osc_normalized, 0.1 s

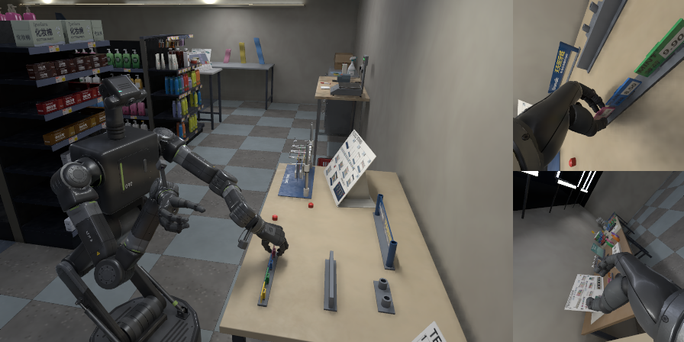R 524 -244 349, 100 -3 5, -3 -100 -3, 54, tips 15 12 124, 24 81 125, 7 81 125, -10 40 66, -21 40 60. L 616 112 34, -11 40 -91, -97 -26 0, 17, tips 15 -31 124, 24 -63 125, 6 -62 125, -10 -40 66, -21 -39 60. Base. Camera 1026 -887 827, -40 82 -40, 90 44 1

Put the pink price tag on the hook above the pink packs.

[0.000, 0.000, 0.000, 0.000, 0.000, 0.000, -0.13, 0.000, 0.000, 0.000, 0.000, 0.000, 0.000, 0.000, 0.000, 0.000, 0.000, 0.000, 0.000, 0.000, 0.000, 0.000, 0.000, 0.000, 0.000, 0.000, 0.000, 0.000, 0.78, 0.000, -0.006, 0.000, 0.000, 0.006, 0.000, 0.000, 0.006, 0.000, 0.000, 0.000, 0.000, 0.000, 0.000, 0.000, 0.000, 0.000, 0.000]
